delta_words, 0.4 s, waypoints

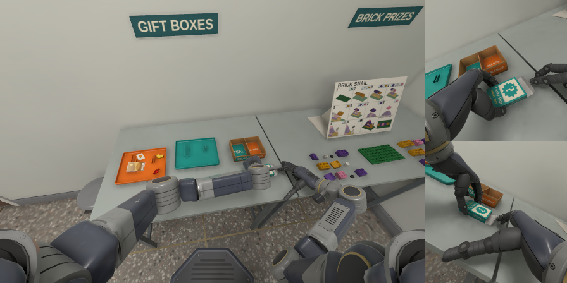R 333 643 326, -37 91 20, -23 -29 93, 96, tips 86 -23 92, 21 106 124, 4 106 125, -9 38 59, -21 38 54. L 216 631 368, 34 94 7, 16 2 -99, 51, tips 15 -13 124, 22 -79 126, 7 -79 125, -10 -43 56, -22 -41 51. Base. Head 0 49. Camera 648, 0 75 66, 100 0 0

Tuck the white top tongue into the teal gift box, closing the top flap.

R left 7 down 5 near 1t500500500i500499500m500501500r500500500l500500500 L down 1 tipaway 0 close 15t501466492i499515498m499518495r500500501l500500500 B500500500 E501500
